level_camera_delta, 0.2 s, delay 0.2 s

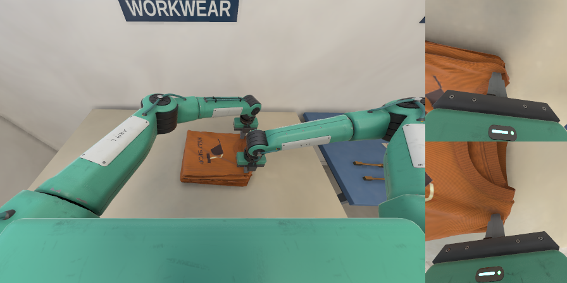R 154 601 289, 1 100 -1, 100 -1 1, 0. L 161 600 488, 0 100 0, 100 0 1, 0. Base. Head 0 53. Camera 684, 0 80 60, 100 0 0

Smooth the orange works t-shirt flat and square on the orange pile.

R497466501500500500501 L496466500500500500501 B500500500 E500500
